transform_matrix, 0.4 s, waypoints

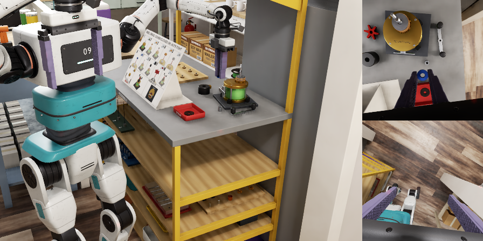R 385 -214 390, 0 0 -100, 0 -100 0, 128. L 249 591 164, 0 0 -100, 93 -36 0, 26. Base. Camera 1231 -768 727, -60 68 -43, 75 67 1
right matrix: 1.000 0.000 0.000 0.385 0.000 -1.000 0.000 -0.214 0.000 0.000 -1.000 0.390; gripper: 0.128
left matrix: 0.358 0.934 0.004 0.249 0.934 -0.358 -0.003 0.591 -0.002 0.004 -1.000 0.164; gripper: 0.026
base: 0.000 0.000 0.000

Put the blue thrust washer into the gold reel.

right matrix: 1.000 0.000 0.000 0.385 0.000 -1.000 0.000 -0.215 0.000 0.000 -1.000 0.390
left matrix: 0.359 0.933 0.000 0.258 0.933 -0.359 -0.001 0.667 0.000 0.001 -1.000 0.212; gripper: 0.000
